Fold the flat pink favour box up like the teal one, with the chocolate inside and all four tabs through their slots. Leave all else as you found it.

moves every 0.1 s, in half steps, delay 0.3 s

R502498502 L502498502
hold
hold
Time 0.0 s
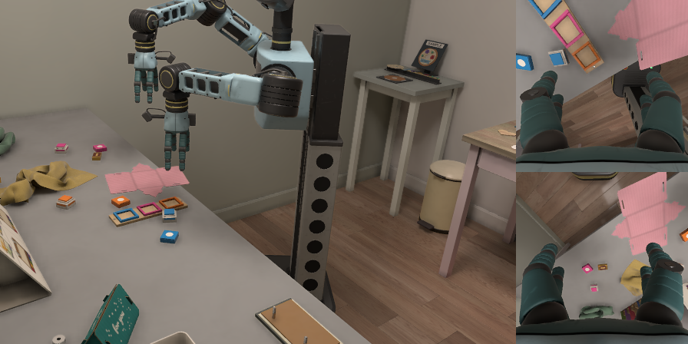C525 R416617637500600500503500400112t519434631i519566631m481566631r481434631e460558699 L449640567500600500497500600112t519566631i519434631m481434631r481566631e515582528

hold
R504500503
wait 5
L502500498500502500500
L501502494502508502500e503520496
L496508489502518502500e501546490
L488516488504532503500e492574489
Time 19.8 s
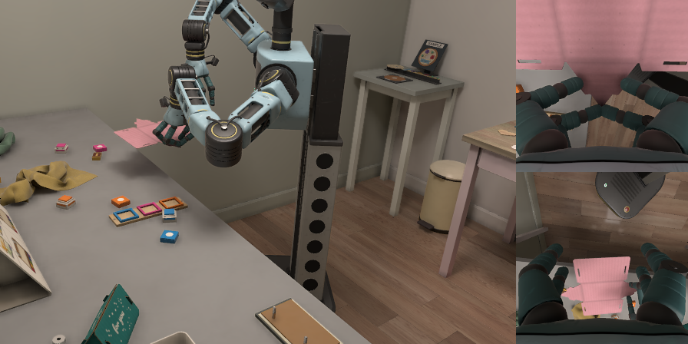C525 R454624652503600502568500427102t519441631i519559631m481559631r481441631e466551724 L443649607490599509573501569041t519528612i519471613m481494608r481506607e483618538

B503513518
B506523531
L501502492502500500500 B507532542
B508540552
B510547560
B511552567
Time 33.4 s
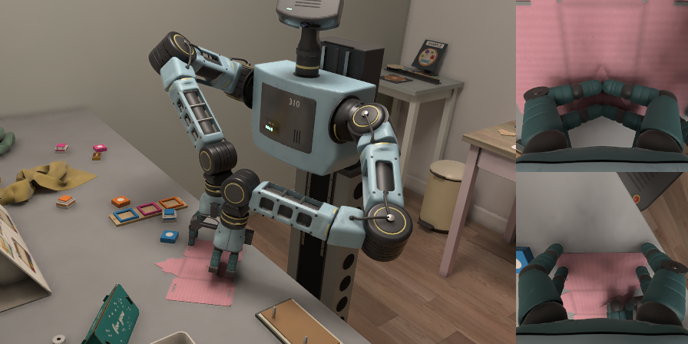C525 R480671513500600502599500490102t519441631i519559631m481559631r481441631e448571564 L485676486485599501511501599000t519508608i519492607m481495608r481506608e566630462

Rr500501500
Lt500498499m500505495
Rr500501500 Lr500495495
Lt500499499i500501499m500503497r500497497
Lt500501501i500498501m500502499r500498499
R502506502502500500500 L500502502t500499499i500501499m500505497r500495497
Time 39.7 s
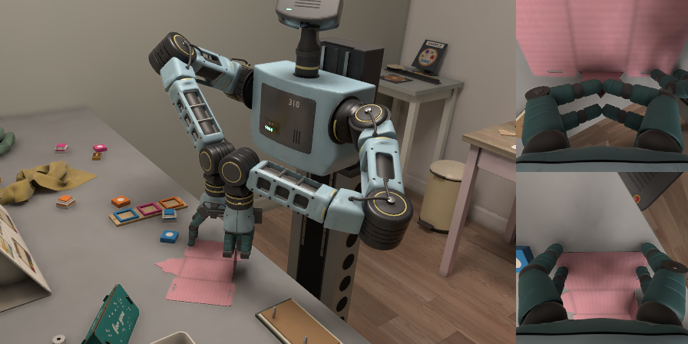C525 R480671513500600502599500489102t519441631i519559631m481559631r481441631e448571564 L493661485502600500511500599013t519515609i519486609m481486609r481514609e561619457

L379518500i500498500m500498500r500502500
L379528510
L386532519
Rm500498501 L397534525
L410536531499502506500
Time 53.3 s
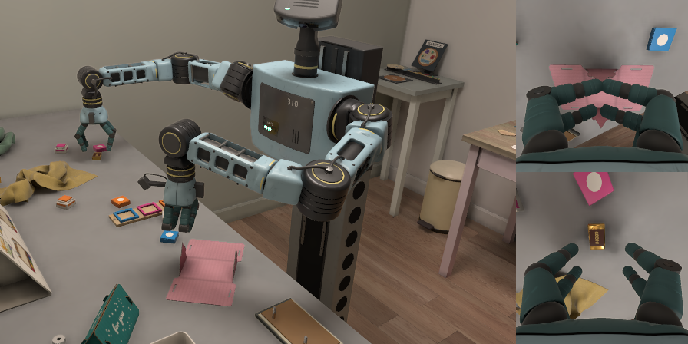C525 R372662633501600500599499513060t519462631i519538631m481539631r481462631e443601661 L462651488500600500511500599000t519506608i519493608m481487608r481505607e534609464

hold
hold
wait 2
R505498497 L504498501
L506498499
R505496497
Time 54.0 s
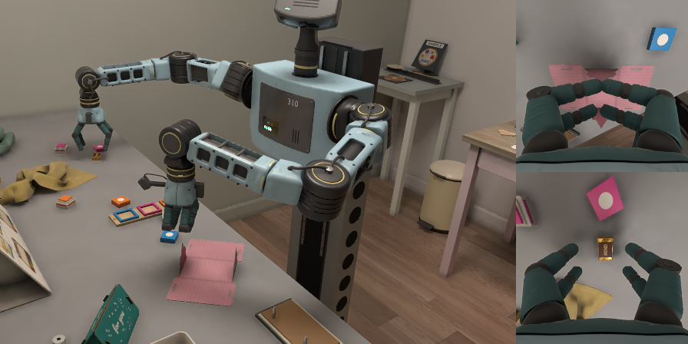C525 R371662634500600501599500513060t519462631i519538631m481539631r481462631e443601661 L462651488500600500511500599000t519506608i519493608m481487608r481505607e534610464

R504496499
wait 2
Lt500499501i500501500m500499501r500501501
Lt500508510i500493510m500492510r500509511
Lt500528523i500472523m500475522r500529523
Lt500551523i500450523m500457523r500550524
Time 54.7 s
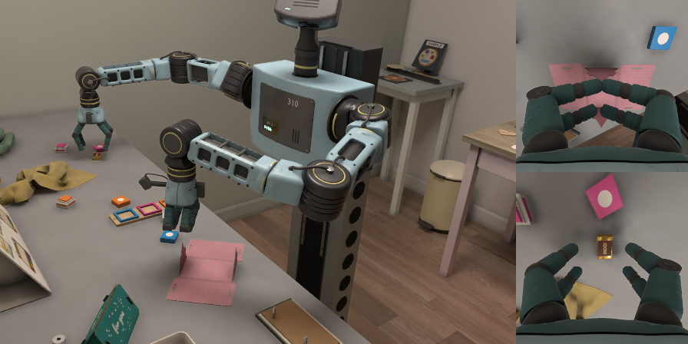C525 R371662634500600501599500513060t519462631i519538631m481539631r481462631e443601661 L463651488500600500511500599000t519507608i519493608m481487608r481505608e534609464

Lt500553512i500450514m500459515r500549515
Lm500467504
hold
Li500489498r500511498
Lt500500499i500494499
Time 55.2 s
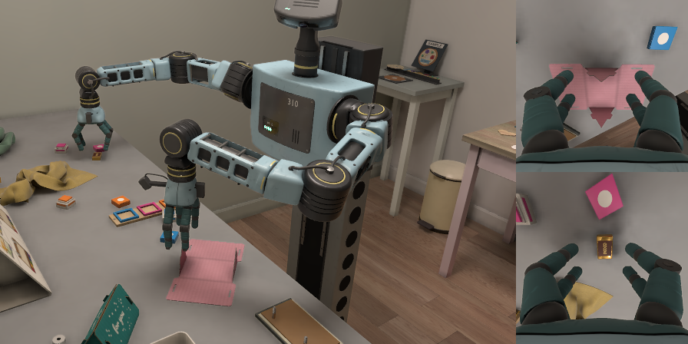C525 R371662634500600501599500513060t519462631i519538631m481539631r481462631e443601661 L463651488500600500511500599108t519565632i519441633m481440632r481558633e534609464

R504502501500498500500t500505500i500495500m500492500r500505500
R510516503m500490500 Lt500499500
R511530506500496500500t500505500m500495500
R509538505t500505500i500495500m500495500r500505500
R506536503t500505500i500495500r500505500
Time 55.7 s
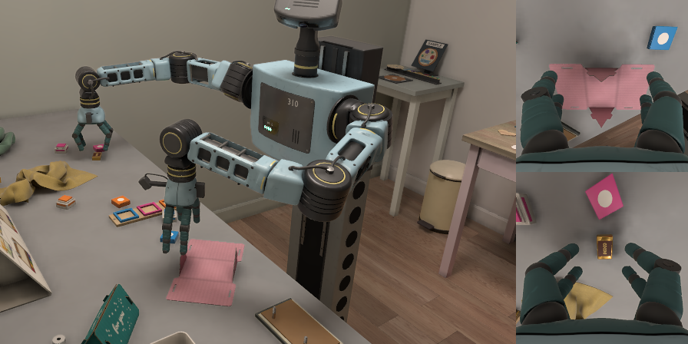C525 R372663634500600501599499514054t519465631i519535631m481534631r481465631e443601661 L463651488500600500511500599112t518566631i519433631m481434631r481566631e534609464

R504526501t500502499i500497499m500496499r500503499
R504516501t500505499i500491498m500490498r500509498
R504508501t500501500i500498500m500498500r500502500
Rt500505500i500493499m500493499r500507499
Rt500499501i500502501m500504501r500498501
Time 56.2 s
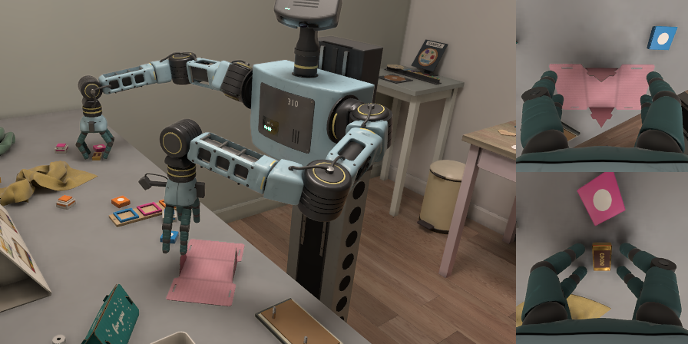C525 R373671635501600501599499515040t519472630i519528630m481526631r481472630e443602661 L463651488500600500511500599112t518566631i519433631m481434631r481567631e534609464

hold
hold
Rt500505500i500496500m500495500r500505500 L503494496t500495500i500506500m500506500r500495500
R502496500m500495500r500505500 L505490493502500500500
R502486500m500494500r500505500 L506484489t500495500r500495500
R504470499t500506500i500495500m500494500r500505500 L508480485504500501500t500496500i500504500m500505500r500496500
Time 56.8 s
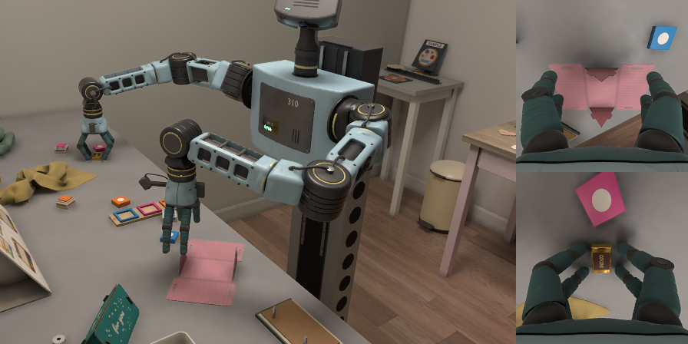C525 R373671635500600501599499515040t519472631i519528631m481528631r481472631e443602661 L463651488500600500511500599112t518566631i519434631m481434631r481566631e534609464

R509448491500498500500t500505500i500495500m500495500r500505500 L509476481t500495500i500504500m500505500r500496500
R517430478500494500500t500505500i500495500m500494500r500505500 L511474479504500501500i500504500m500505500r500496500
R540428445500486500500t500506500i500495500m500494500r500505500 L511476479t500496500i500504500m500505500r500496500e511482492
R561434414500478500500t500505500i500495500m500495500r500505500 L511478479504500499500t500496500i500504500m500505500r500497500e507478493
R579440392500472500500t500505500i500495500m500495500r500505500 L511480477t500496500i500504500m500505500r500497500e511476492
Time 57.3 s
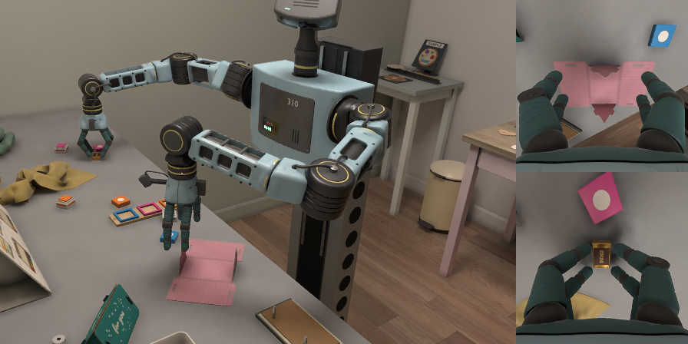C525 R373665634500600500599500516024t519481631i519521631m481519631r481480631e444602663 L464647485500600502511498599099t519557631i519442632m481443631r481559632e536608462

R584444385500470498500t500506500i500495500m500495500r500505500 L512482475504500501500t500496500i500504500m500505500r500497500e511478492
R586448383500468498500t500505500i500495500m500495500r500505500 L512486473t500496500i500504500m500505500r500497500
R586452381498468498500t500506500i500495500m500495500r500505500 L512488472504500501500t500496500i500504500m500505500r500497500
R589460380498468498500t500506500i500495500m500494500r500505500 L512490472t500496500i500504500m500505500r500497500
R589468378498468498500i500495500m500494500r500505500 L512492472504500499500t500496500i500504500m500505500r500497500
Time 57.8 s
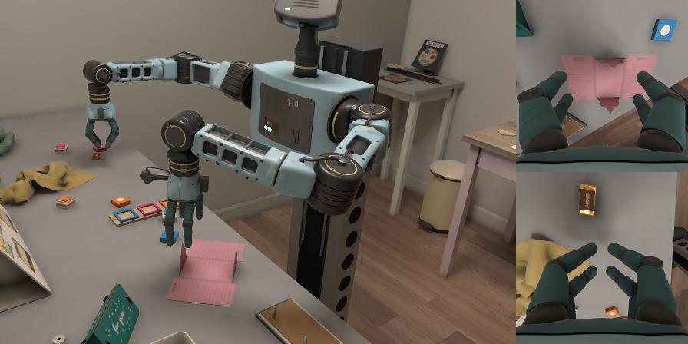C525 R387651614499600501594500533009t519489631i519514631m481512631r481487631e445602663 L466643480500600505511495599088t519552631i519447632m481450631r481554632e539603460

R591480378498468498500i500495500r500505500 L514496472t500496500i500504500m500505500r500497500
R591488376498468498500i500495500r500504500 L515498470t500496500i500504500m500505500r500497500
R594496374498470498500t500504498i500496498m500495498r500504498 L515498470502500500500t500496500i500504500m500505500r500497500
R594498374498470498500i500496498r500505498e448450415 L512500472504500501500t500495500i500504500m500505500r500497500
R594500374498468498500r500504498 L512504472t500495500i500504500m500505500r500497500
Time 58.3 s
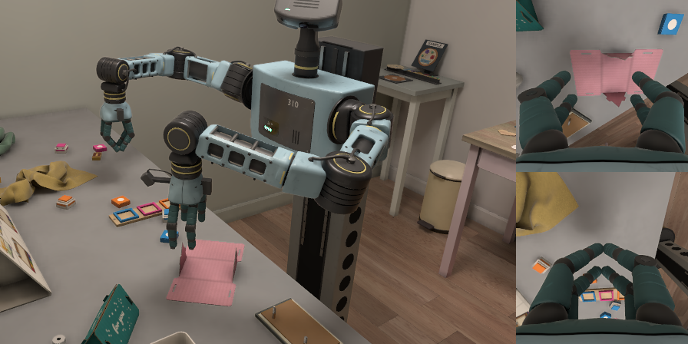C525 R406644587499600501583500555000t519495632i519508631m481506632r481492632e437595655 L468641474501600507511493599077t519546631i519452631m481456631r481550632e542603459

R592500374498468498500i500495498m500494498r500505498 L512506472504500499500t500495500i500504500m500505500r500497500
R592502374498468498500 L512508472t500495500i500504500m500505500r500496500
R592502374498470498500 L512510473504500501500t500495500i500504500m500505500
R593502376498470498500e482464362 L512514475504500501500t500495500i500504500m500505500r500496500
R593500376498470498500e495468356 L511518477t500495500i500504500m500505500r500496500
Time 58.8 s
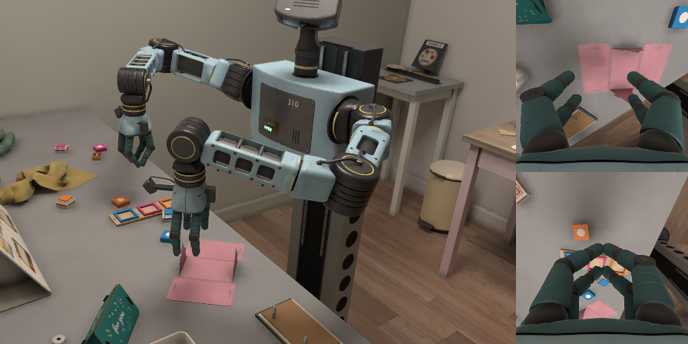C525 R427643557499600501566500575000t519495631i519508631m481505632r481493631e426585632 L471642467501599510511490599064t519538631i519458631m481464631r481546632e545603458

R593504376496468497500t500503499i500496498m500495497r500504498e507476356 L511520479502500500500t500495500i500504500m500505500
R594508374496468497500 L509522481502500500500t500495500i500505500m500505500r500496500
R591514376496468497500 L509522483504498499500t500495500i500505500m500505500r500496500
R591520376498468498500 L508524485t500495500i500505500m500505500r500496500
R591524378498470500500m500496498 L508526485504500501500t500495500i500505500m500505500r500496500
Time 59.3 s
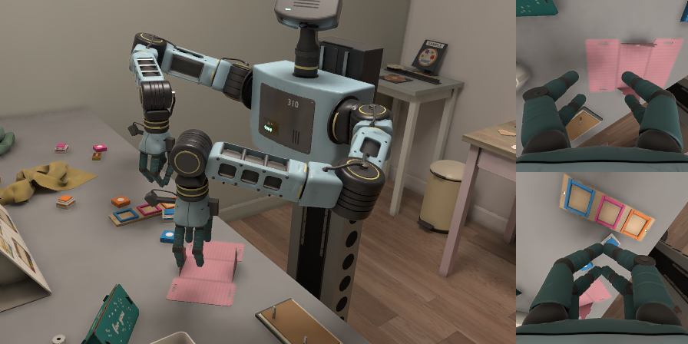C525 R445644532499600502549499587000t519495631i519508631m481505632r481493631e425578601 L472646462501599513511487599052t519532631i519463631m481470631r481542632e548605457

R591530378498470500500 L506526487t500494500i500505500m500505500r500495500
R591532378496468499500 L506524487502500500500t500494500i500506500m500505500
R588532384496470499500t500502498r500504498 L506524489502500498500t500494500i500506500m500505500r500495500
R575528402496474499500 L505520491t500494500i500506500m500505500r500495500
R558522426496480499500t500502499i500496498 L505516493502500500500t500494500i500506500m500505500r500495500
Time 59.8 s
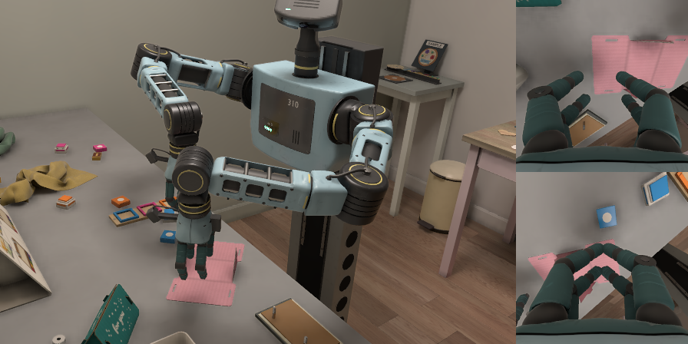C525 R465649504500600502527498596000t519496631i519508631m481505631r481493631e437582570 L474652458501599516511484598038t519524631i519470632m481476631r481536632e549607457

R535512457 Lt500494500i500506500m500505500r500495500
R517506482 Lt500494500i500506500m500505500r500494500
Ri500497499 Lt500494500i500506500m500505500r500494500
Rm500496498 Lt500494500i500506500m500505500r500494500
Rr500503498 Lt500494500i500506500m500505500r500494500
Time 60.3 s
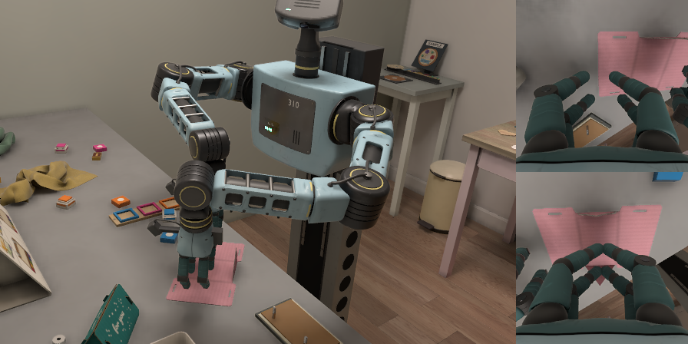C525 R478653486500600502511499599000t519495631i519508631m481505631r481493631e450588557 L475656456502598517511483598021t519515631i519478632m481483631r481530632e550608457

Lt500494500i500506500m500505500r500494500
Li500506500m500505500r500494500
L499498504i500506500m500505500r500494500
R497500504 Li500506500m500505500r500493500
Li500506500r500493500
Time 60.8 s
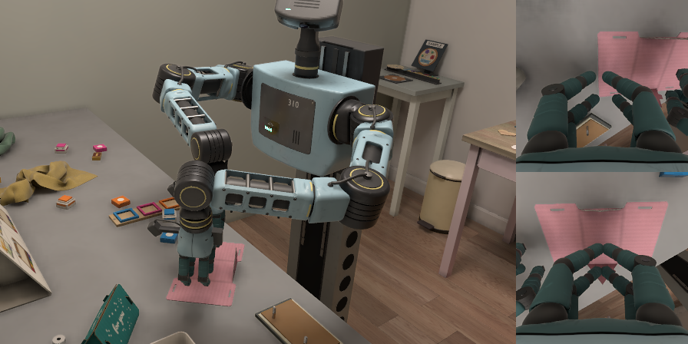C525 R478654486500600501511499599000t519495631i519508631m481505631r481492631e450588557 L475656456502598517511483598003t519506631i519486632m481490631r481521632e550608457

L499498504i500506500r500493500
R499498504 Li500505499r500493499
Lr500493499
Rt500502499 Lr500494500
Lr500494500
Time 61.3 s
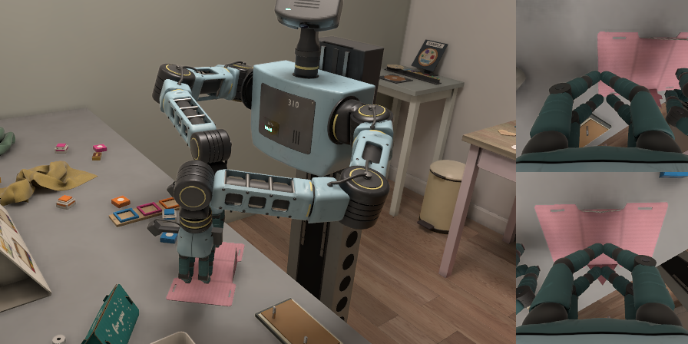C525 R478654486500600500511500599000t519495631i519508631m481505631r481492630e450588557 L475656456502598517511483598000t519506632i519492633m481496631r481511632e550608457

Lt500496498i500506497m500504498r500497498
Lm500504498
Li500506498r500498498
R494496513500502500500t500499499i500499499m500500499r500501499 Lt500496498i500507497m500505498r500496498
R479490533500506500500t500488501i500509501m500511501r500490501 Lm500505498
R458482563500514500500t500478501i500520501m500523501r500479501
R438476592500522500500t500475500i500523500m500526500r500476500
R423470612500528500500r500483500e422462602
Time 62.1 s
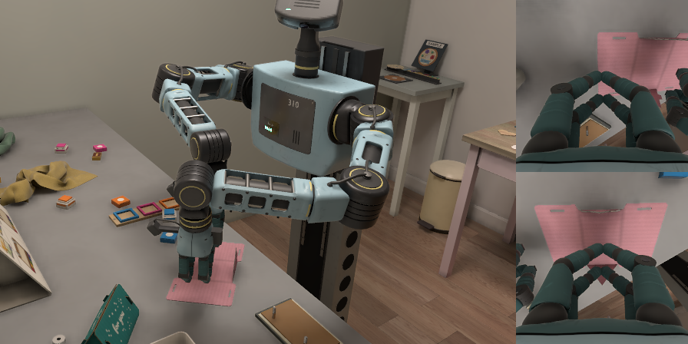C525 R477654487500600501512499599000t519494631i519508631m481506631r481492630e448587558 L475656456502598517511483598000t519505631i519493632m481496631r481509631e550608457

R418468619500530500500t500492499m500510499e426466614 Lt500497498
R417468623502530498500e435474622 Li500506497
R417472623502530498500i500501500r500499500e445486627
R417476623502530498500e456490631
R415484625504530501500m500499500 Lt500497499
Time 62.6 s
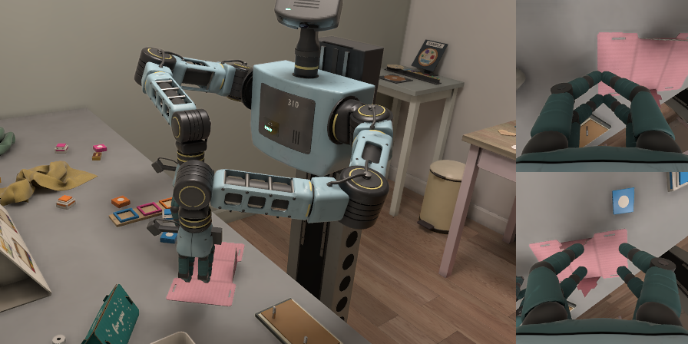C525 R462648508500600499530501596047t519468631i519531631m481531631r481469631e431580581 L474656456502598517511483598000t519506631i519493632m481496631r481509631e550608457

R415488625504530501500 Li500505498m500504498
R415494625504530501500
R415498625502532500500 Lt500497499
R415498625502532500500
R417498625502530500500
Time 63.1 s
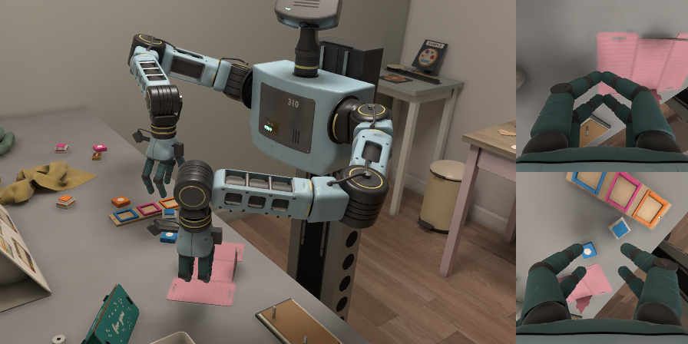C525 R441644538500600500553500585047t519468631i519532631m481531631r481468631e424580612 L474656456502598517511483598000t519506631i519493631m481496631r481509631e550608457

R417500625504530501500 Lt500498499
R415500625504530501500
R415500623502530500500 Li500504498
R415500623502530500500 Lr500496499
R415500625502530502500
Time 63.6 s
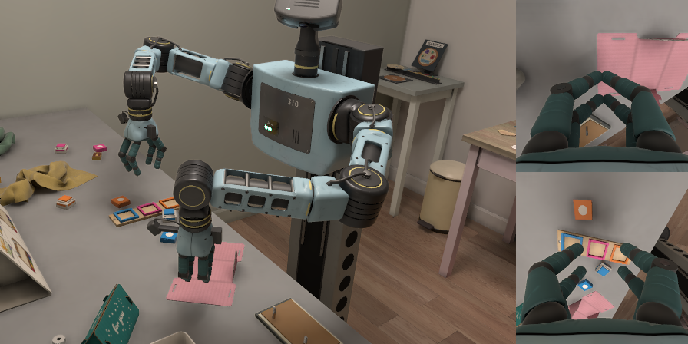C525 R422643565501600500571500570047t519468631i519532631m481531631r481468631e429589641 L474656456502599517511483598000t519506631i519493631m481496631r481509631e550608457

R415504625504532503500
R417512625504532501500 Lr500496498
R417522623504532501500
R417532621502530500500e534526531
R420542619502530502500e525522520 Lm500503498r500497498
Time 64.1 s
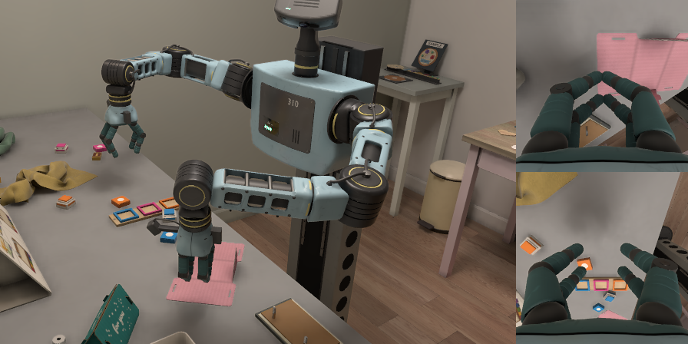C525 R405644589500600499584500554047t519468631i519532631m481531631r481468631e440597658 L474656456502599517511483598000t519506631i519493631m481496631r481509631e549608457

R422548618502530502500e520518515
R422552616502530502500e509510507
R422554616504532503500r500501500e498504498
R430550605504528503500 Lm500503499
R443540586504524503500
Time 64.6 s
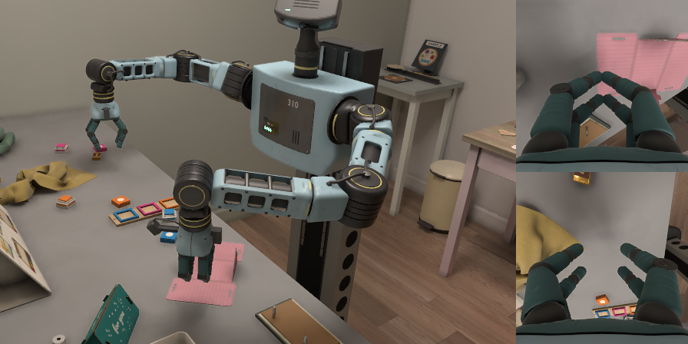C525 R386652615501600499594499533047t519468631i519532631m481531631r481468631e446602664 L474656456502599517511483598000t519506631i519493631m481496630r481509631e549608457

R463526559502516502500
R481512532 Lt500498499
hold
hold
hold
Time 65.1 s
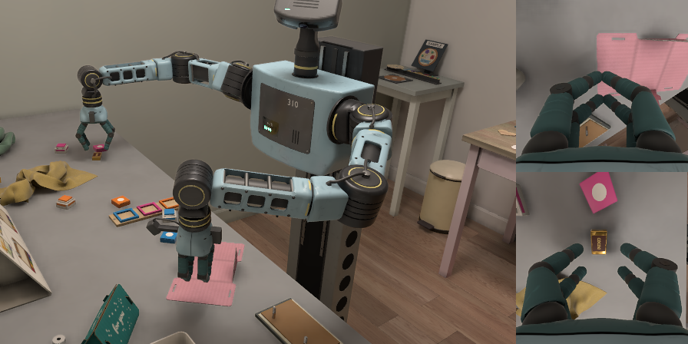C525 R373662634501600500599499515047t519468631i519532631m481531631r481469631e444601662 L474656457502599517511483598000t519506631i519493631m481496631r481509631e549608457

hold
Li500503498
hold
R505498497 Lt500499499
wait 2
Lt500498499
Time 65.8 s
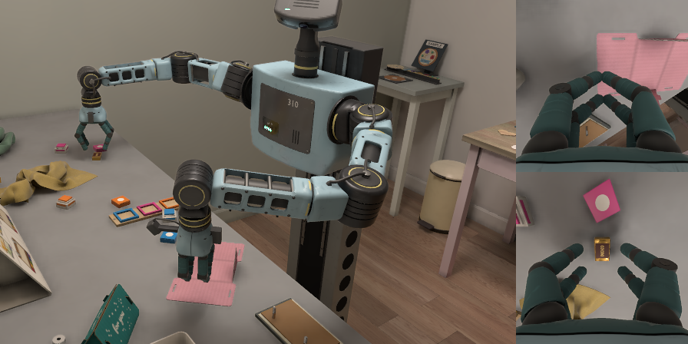C525 R372662635500600500599499515047t519468631i519532631m481531631r481469631e444601662 L474656457502599517511483598000t519506631i519493631m481496631r481509631e549608457

Lm500504499
hold
R502500500t500504500i500496500m500496500r500504500
R502512500500504500500i500495499m500495499r500506499
R504526501500508500500t500504500i500496500m500497500r500503500 Li500504499r500496499
R504536501t500503499i500494499m500494499r500506499
R504538501t500500501i500500501m500500501r500500501
R502530500t500500501r500499500
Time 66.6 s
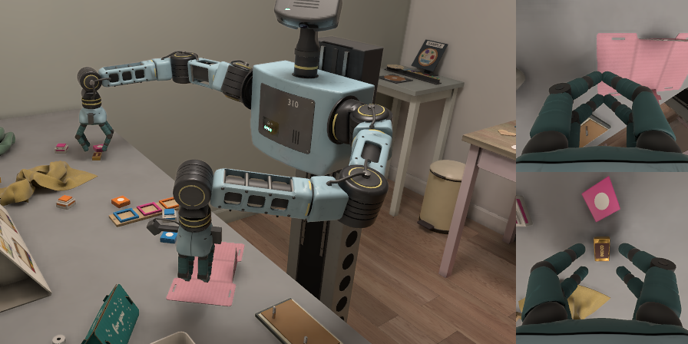C525 R373664635501600500599499513040t519472631i519528631m481528631r481473631e444601662 L474656456502599517511483598000t519506630i519493631m481496631r481509631e549608457

R502520500
Rm500501500 Lm500503498
hold
Rt500500499
Ri500499500
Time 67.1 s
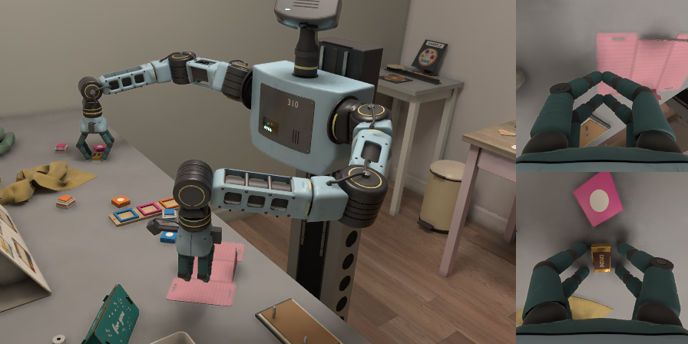C525 R373671635501600500599499511039t519473632i519528631m481527631r481473631e443601661 L474656456502599517511483598000t519506630i519493631m481496631r481509631e549608457

hold
Rt500505500i500494500m500495500r500505500
Rt500504500
Rt500504500i500494499m500495500
Rt500504500i500494500m500495500r500505500
Rt500504500i500494500m500495500r500504500
Rt500504500i500495500m500495500r500504500
